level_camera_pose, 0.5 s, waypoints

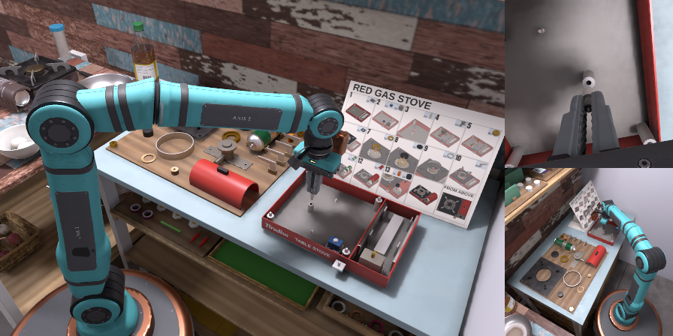R 158 732 806, 0 100 0, -83 0 56, 7. Camera 830, 0 64 77, 100 0 0
R539683451500600500417500556007

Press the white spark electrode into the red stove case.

R540683451500600500417500556000
